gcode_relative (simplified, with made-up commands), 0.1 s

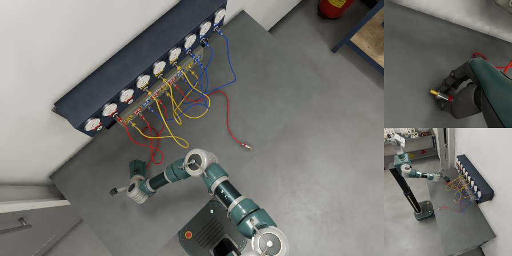R 581 20 16, 9 7 -99, 83 -56 4, 11, tips 13 30 125, 24 55 126, 7 57 125, -10 40 65, -21 39 59. Base. Camera 325 -116 1322, 16 -15 -97, -69 -72 0

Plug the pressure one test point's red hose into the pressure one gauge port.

G91 G1 X-0.3 Y0.2 Z2.2 A0.0 B0.0 C0.0 S0.6
M100 (thumb) 0.3 2.3 -0.8
M100 (index) -0.7 -1.2 -0.4
M100 (middle) -0.1 -1.6 -0.5
M100 (ring) 0.0 0.0 -1.3
M100 (little) 0.5 0.5 -1.3
